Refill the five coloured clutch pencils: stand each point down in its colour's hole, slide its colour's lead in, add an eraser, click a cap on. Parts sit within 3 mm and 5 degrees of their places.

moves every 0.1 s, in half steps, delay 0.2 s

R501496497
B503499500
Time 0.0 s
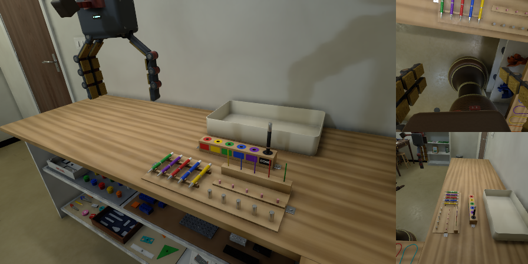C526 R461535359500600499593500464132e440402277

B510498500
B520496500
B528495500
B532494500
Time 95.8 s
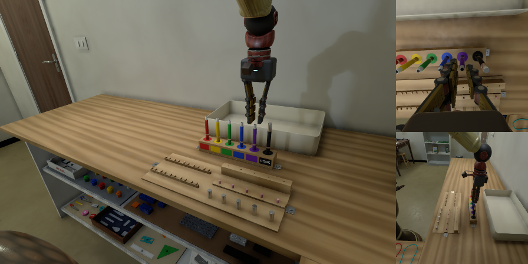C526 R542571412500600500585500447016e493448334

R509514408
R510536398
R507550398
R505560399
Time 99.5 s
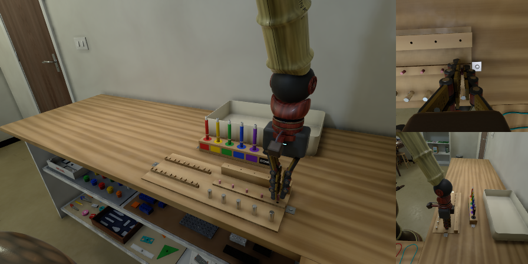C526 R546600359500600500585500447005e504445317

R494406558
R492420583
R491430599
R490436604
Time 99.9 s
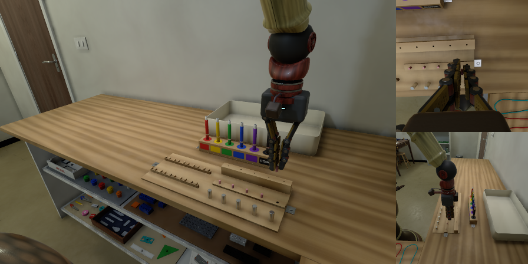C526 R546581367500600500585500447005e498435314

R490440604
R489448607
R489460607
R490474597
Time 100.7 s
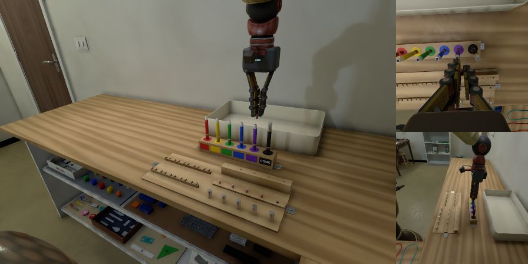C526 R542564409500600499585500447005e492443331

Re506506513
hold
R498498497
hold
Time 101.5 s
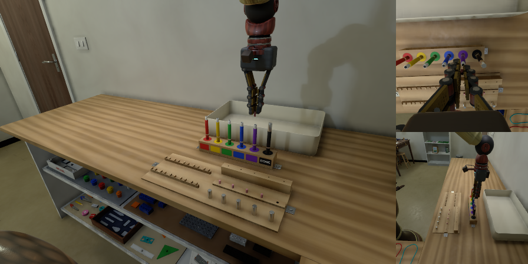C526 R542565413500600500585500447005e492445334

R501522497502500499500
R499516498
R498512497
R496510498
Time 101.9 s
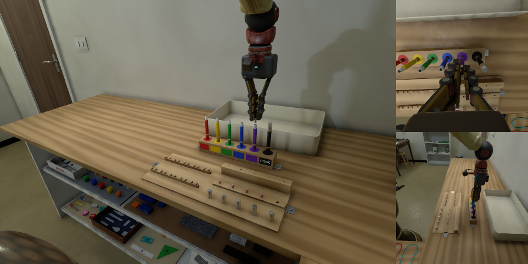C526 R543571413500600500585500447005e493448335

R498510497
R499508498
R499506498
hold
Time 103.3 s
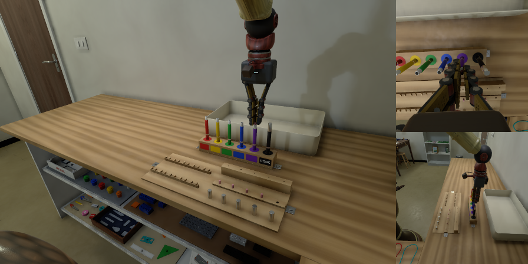C526 R543574413500600500585500447005e494450336

hold
hold
R497488495
R494474492
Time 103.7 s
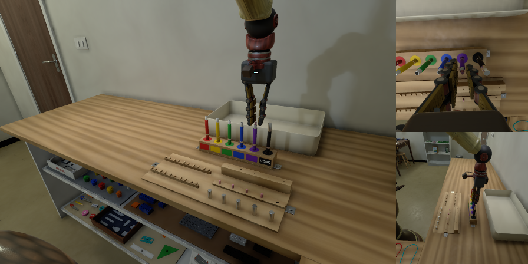C526 R543574413500600500585500447016e494450336

R492466479
R491470460
R493490434
R493512412
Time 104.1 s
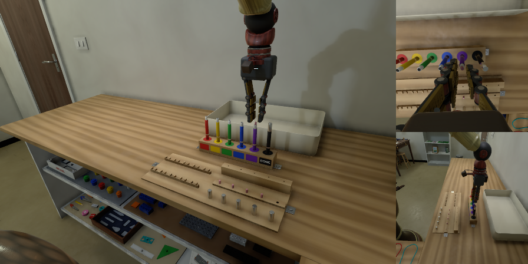C526 R542570411500600500585500447016e493446334

R491540399
R490558398
R488570399
R488572401
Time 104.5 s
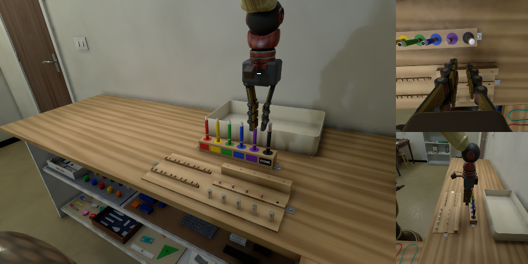C526 R541572394500600501585500447016e492438326

R488566409
R488560420
R491552441
R493544461498500501500
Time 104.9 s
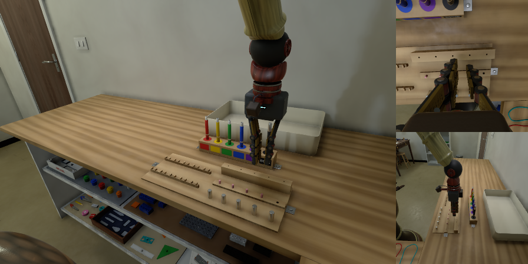C526 R538588374500600501585500447016e496438320

R497538482
R497536492
R497532499
R497526499
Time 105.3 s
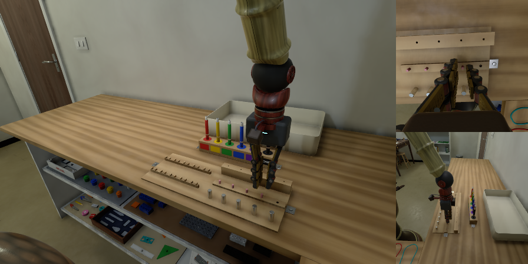C526 R537598365499600500585501447016e499442320

R497516499
R498506497
hold
hold
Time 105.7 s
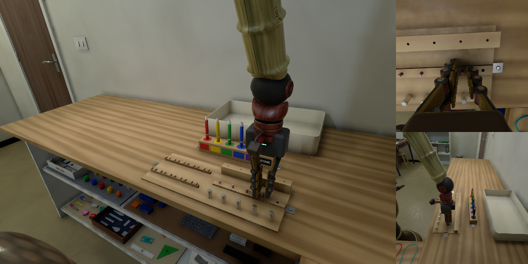C526 R537605365499600500585501447016e501446322

R497496499500500500484
hold
hold
hold
hold
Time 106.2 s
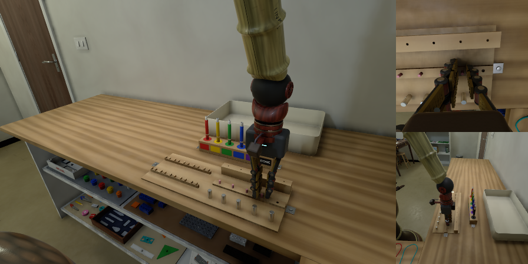C526 R537605365499600500585501447016e501447322

hold
hold
hold
hold
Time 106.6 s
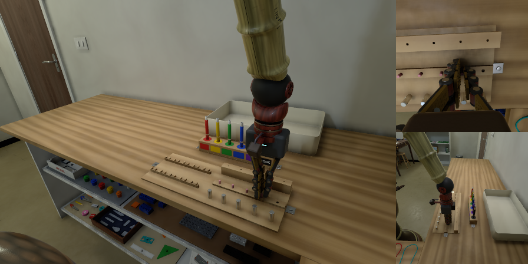C526 R537605365499600500585501447005e501447322

R499484498
R499466498
R497440499
R497418502
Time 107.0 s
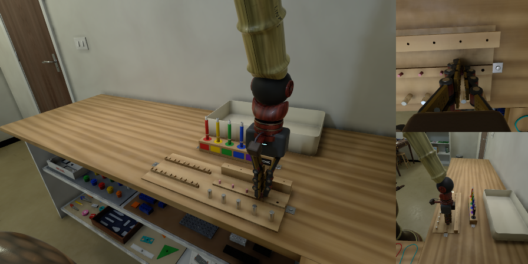C526 R537603365499600500585501447005e501446322

R497404524
R493404549
R490414577
R490426597500500500500
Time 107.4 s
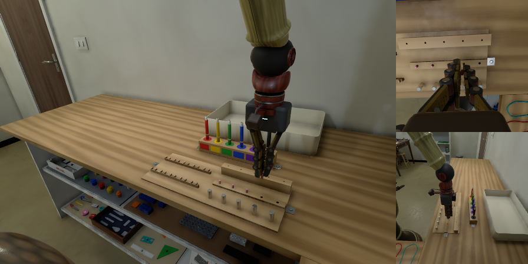C526 R537587368499600500585501447005e496436318

R488436606
R488440606
R488446606502500499500
R489456607
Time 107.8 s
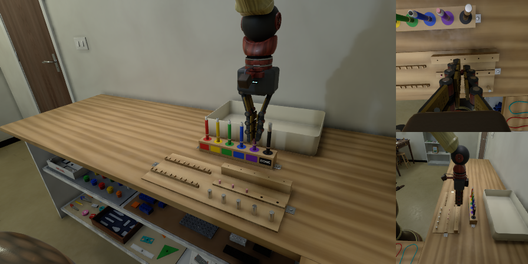C526 R535572388500600499585500447005e490433322

R489470600
R490484587
R491494565
R495496542
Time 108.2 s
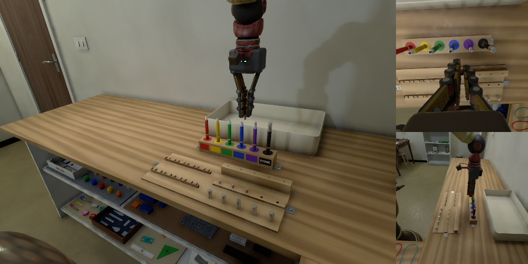C526 R533565411500600499585500447005e487439331

R498496521
hold
hold
hold
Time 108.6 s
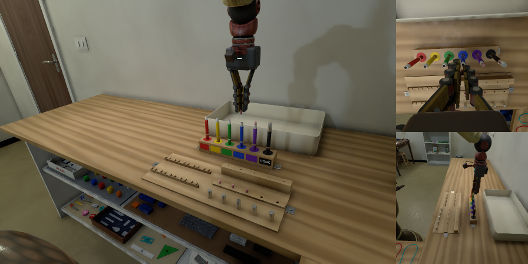C526 R532564419500600500585500447005e487445337

hold
hold
R501498497
hold
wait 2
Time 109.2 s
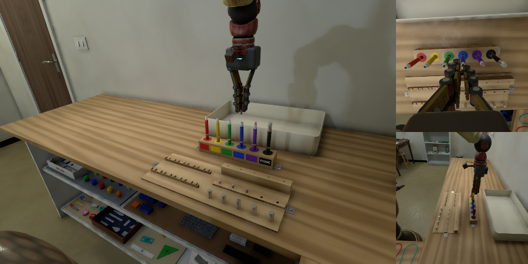C526 R533565419500600500585500447005e487445337

R501508497
R502520496
R502526496
R501520497
R499516498
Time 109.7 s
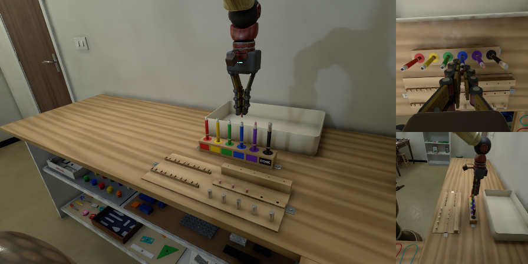C526 R533568419500600500585500447005e488447337

R498512497
R499510498
R499510498
R499508496
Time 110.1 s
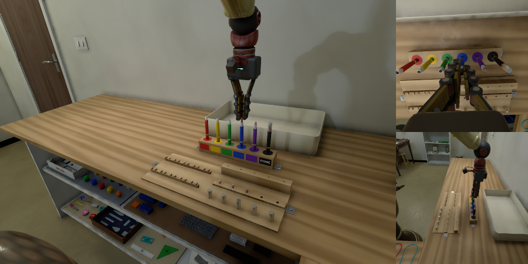C526 R533572419500600500585500447005e488449338

R499506496
hold
hold
hold
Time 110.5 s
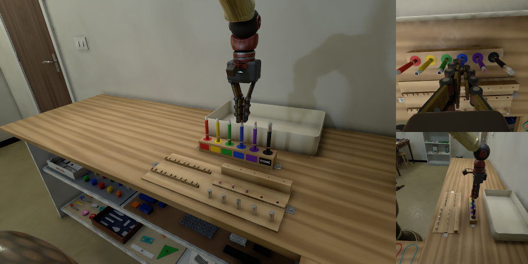C526 R533574419500600500585500447005e489450339

R499500498500500500510
hold
hold
hold
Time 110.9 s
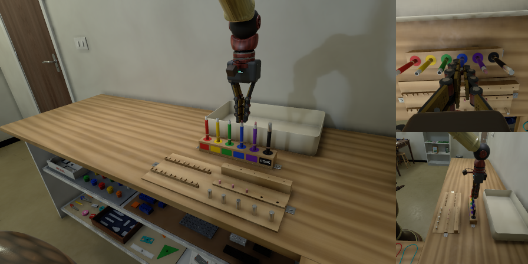C526 R533574419500600500585500447005e489450339

hold
hold
hold
hold
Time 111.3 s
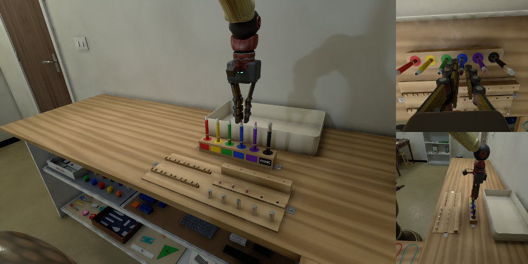C526 R533574419500600500585500447012e489451339

hold
R497484495
R496470491
R495462479
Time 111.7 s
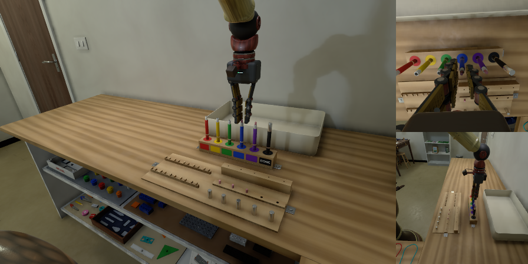C526 R533574419500600500585500447016e489450339

R494468460
R495490433
R493514410
R491542396
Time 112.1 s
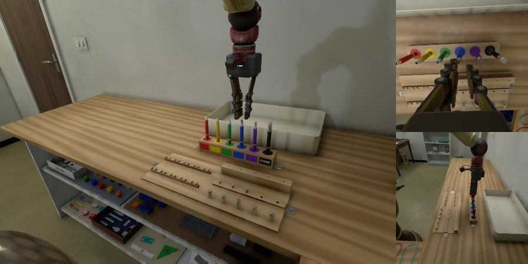C526 R532569414500600500585500447016e487444335

R491558396
R491570396
R491572399
R490566409
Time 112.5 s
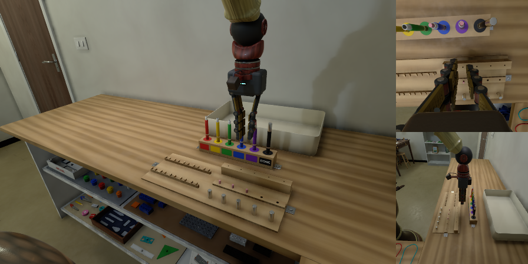C526 R531576394500600501585500447016e488437327

R492560418
R494552439
R494546460
R497538482
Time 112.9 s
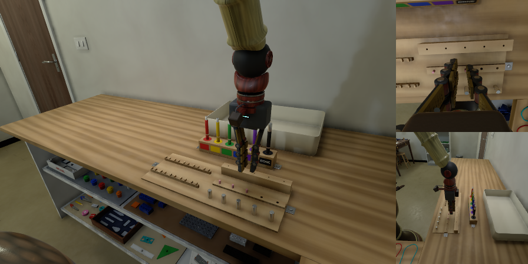C526 R529593373500600500585500447016e491438323

R497536492
R499532498
R497528499
R496518498
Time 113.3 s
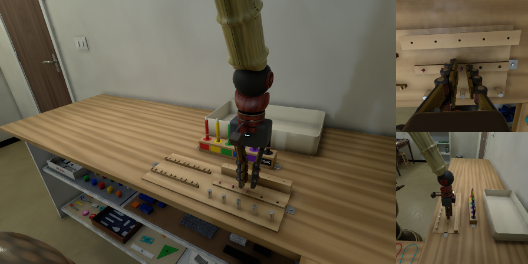C526 R529602370500600500585500447016e494443324

hold
R499496498
hold
hold
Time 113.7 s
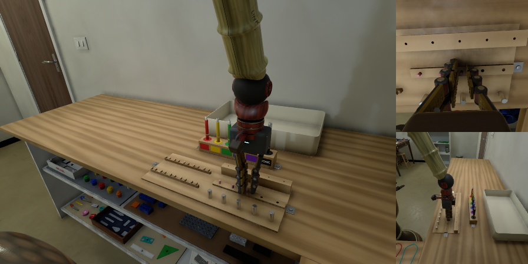C526 R529605370500600500585500447016e495446325

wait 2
R498496501
hold
R497496499
hold
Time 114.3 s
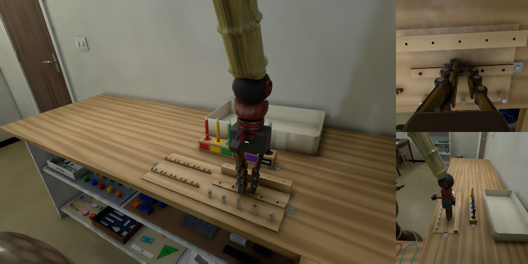C526 R529605370500600500585500447016e495446325

hold
R499496498500500500484
hold
hold
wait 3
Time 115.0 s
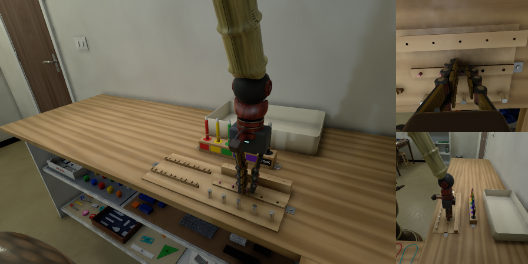C526 R529605370500600500585500447014e495446325

hold
hold
R499492498
R499476498
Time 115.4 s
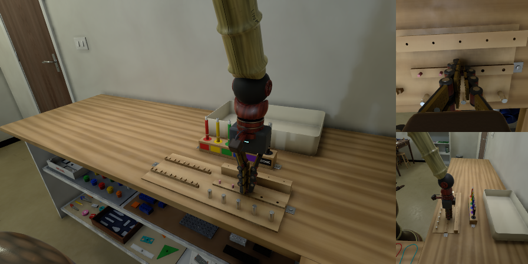C526 R529605370500600500585500447005e495446325

R499454498
R498426501
R495410511
R495402538
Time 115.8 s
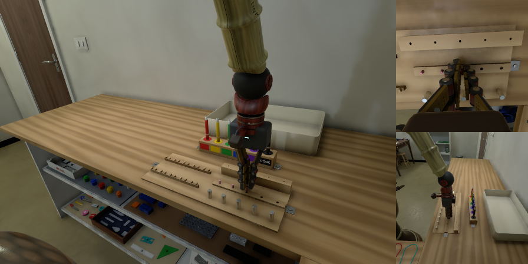C526 R529601370500600500585500447005e494443324

R491410565
R491420589
R489432603
R489438607
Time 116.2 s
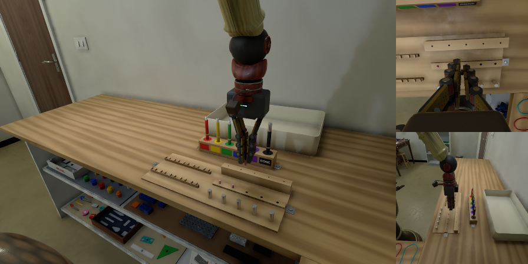C526 R528582377500600500585500447005e488433321

R487442607
R488450608
R488462606
R490480595
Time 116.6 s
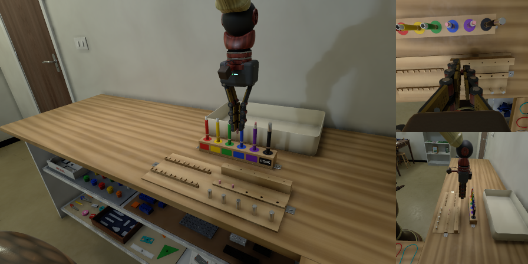C526 R526569400500600499585500447005e484435328

R492490579
R494494555
R496496532
R498496511
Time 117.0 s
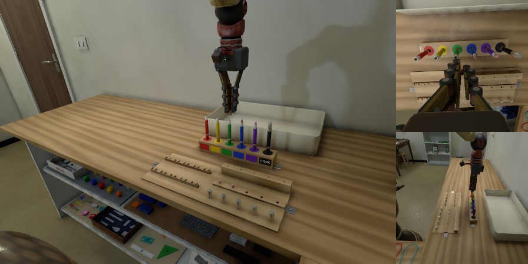C526 R524565421500600499585499447005e482444338

hold
hold
R501498497
hold
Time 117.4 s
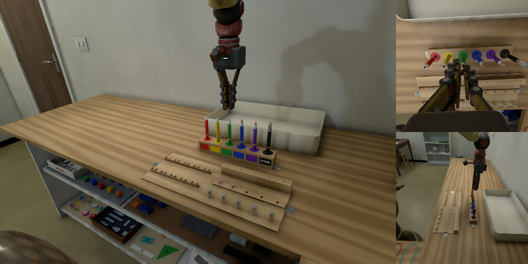C526 R523564425500600500585500447005e482446340

hold
hold
hold
R501510494
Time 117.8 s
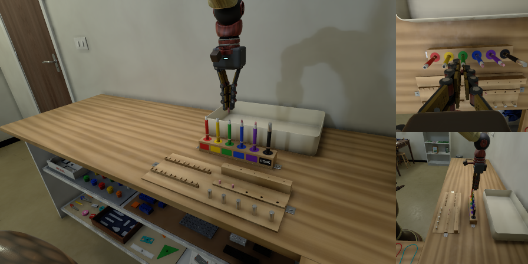C526 R523565425500600500585500447005e482447340

R503522493
R504528495
R502520499
R499516498502500499500
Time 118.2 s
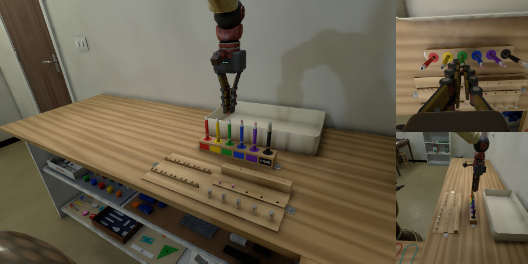C526 R523568425500600500585500447005e483448340

R498512497
R499508496
R501508497
R501508497
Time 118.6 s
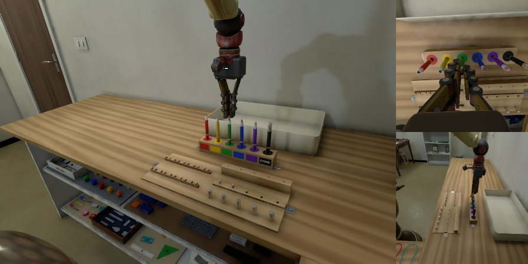C526 R523572425500600500585500447005e483450341

R498508497
hold
hold
hold
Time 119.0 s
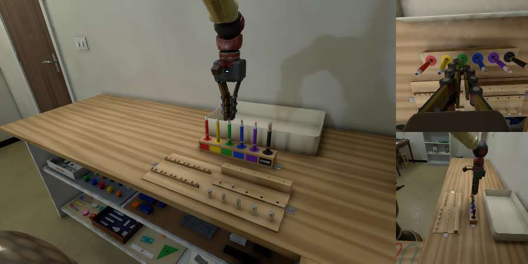C526 R523574425500600500585500447005e483451342

R501500497
R501500497500500500510
hold
hold
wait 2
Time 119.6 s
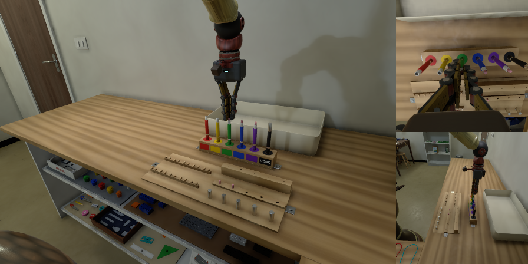C526 R523574425501600500585500447005e483451342

hold
R499492496
R498480494
R496468488
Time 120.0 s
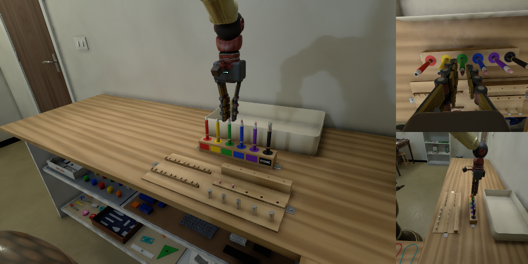C526 R523574425500600500585500447016e483451342

R495464472
R496472452
R496496425
R495522406
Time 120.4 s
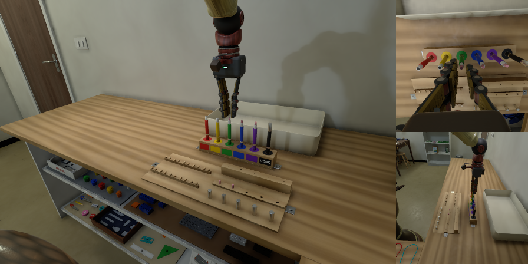C526 R523570422501600500585500447016e482446339

R493548395
R493562395498500501500
R491570396
R492570401
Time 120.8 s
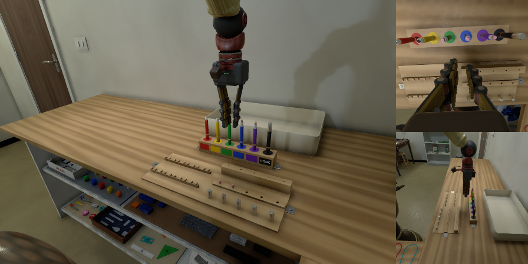C526 R522573404501600501585500447016e482438331

R493566410
R494560421
R496550445
R496542466
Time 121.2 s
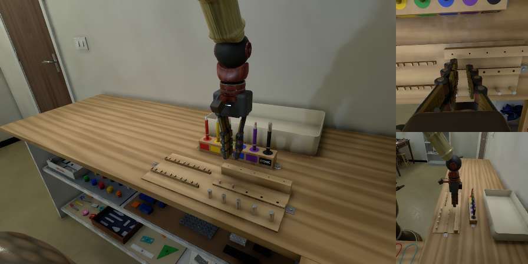C526 R520589384500600500585500447016e485438326

R499538484
R498536494
R499532498
R498526497
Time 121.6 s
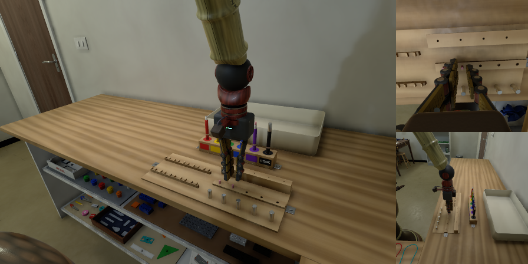C526 R520599376500600500585500447016e488442326

R499512498
R499502498
hold
hold
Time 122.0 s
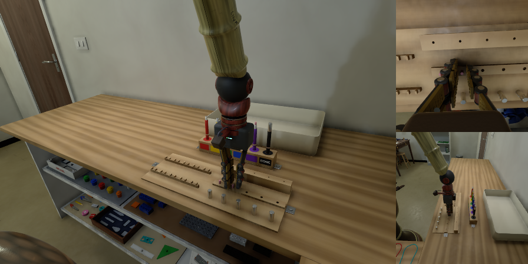C526 R520605375500600500585500447016e489446329

hold
R499498498500500500484
hold
R499496498
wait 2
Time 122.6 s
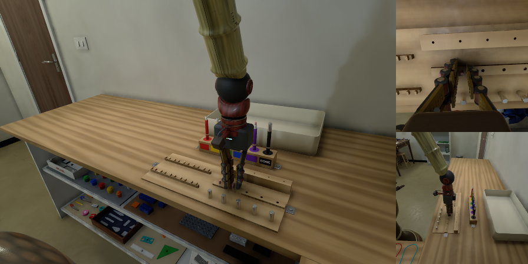C526 R519605375500600500585500447016e489446329

hold
hold
hold
R499494498
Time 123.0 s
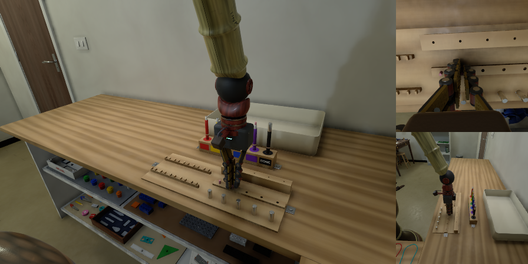C526 R519605375500600500585500447005e489446329

R499480498
R500460500
R500432500
R497410507
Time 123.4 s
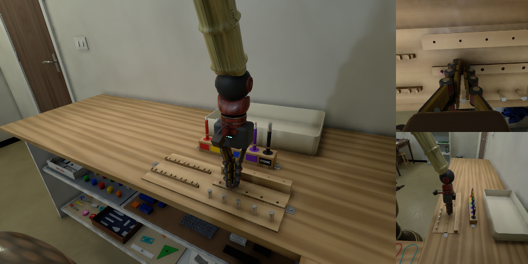C526 R520603376500600500585500447005e489445328

R494402531
R492406562
R489420586
R489430603
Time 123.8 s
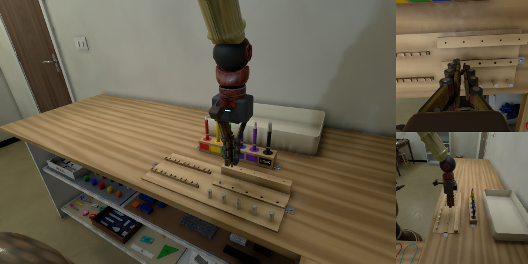C526 R519585380500600500585500447005e485435323

R487438607
R487440607
R487450607503500501500
R488460608
